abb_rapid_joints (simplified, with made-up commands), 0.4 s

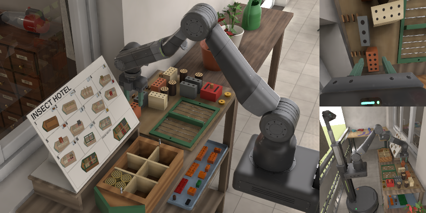R joints -1 52 66 0 62 -85, 664 -57 937, 0 0 -100, -100 7 0, 54. Torso joints 492. Base. Camera -94 1282 1995, 35 -74 -58, -90 -43 0
MoveAbsJ [-0.7,52.2,66.1,0.3,61.8,-85.4], v10, fine, tool0;
g_MoveTo 54.1;
Set_torso [492.2];
Set_base [0.0,0.0,0.0];

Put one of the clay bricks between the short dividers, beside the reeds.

MoveAbsJ [-0.6,53.8,66.8,0.3,59.3,-85.6], v60, fine, tool0;
Set_base [0.1,-0.1,0.0];
